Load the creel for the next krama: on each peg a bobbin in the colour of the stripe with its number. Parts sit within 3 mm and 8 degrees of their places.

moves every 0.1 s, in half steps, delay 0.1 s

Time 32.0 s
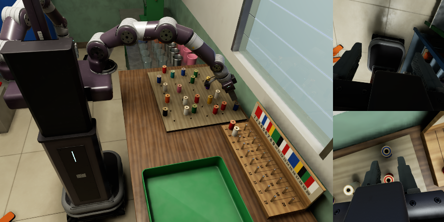C543 R597689487555583503510496401034e505606489 L350707588500600500598500521094e345598542

R506502605504494493500
R504510602504492493500
R504520602506490493500
R505524599505490495500
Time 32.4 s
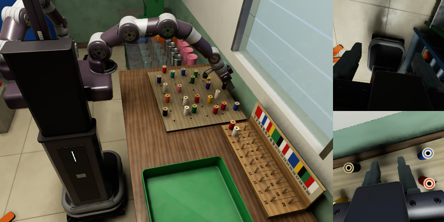C543 R598691510559580507515498401034e506609500 L350707588500600500598500521094e345598542

R505522590503490497500
R503514575502490499500
R500508554502492499500
R500502531501494498500
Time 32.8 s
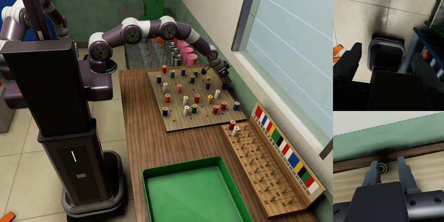C543 R599695528560579513522500402034e506615507 L350707588500600500598500521094e345598542

R499500512
hold
Re504492499 Le501500498
hold
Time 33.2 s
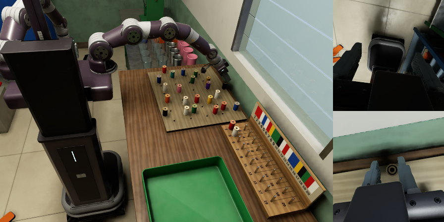C543 R599695531560579514524500403034e506615508 L350707588500600500598500521094e345599541

R499502498
hold
R499506498
R500516494
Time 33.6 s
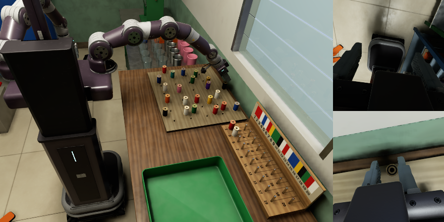C543 R599695531560579514524500403034e507615508 L350707588500600500598500521094e345599541

R500528494502502501500
R499538496
R497538497
R496530499
